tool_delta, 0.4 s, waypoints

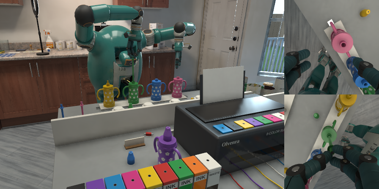R -48 189 1169, -8 100 0, -76 -6 64, 0, tips 0 -7 145, 12 9 147, -12 4 145. L 235 269 1302, 0 100 -1, -23 -1 -97, 75, tips 0 47 145, 12 -46 147, -12 -45 147. Base. Camera 491, 0 35 94, 100 0 0

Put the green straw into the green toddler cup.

R495496571t500506497i500489495m500499499 L500500500500500500501t500501500i500500500 B500500500
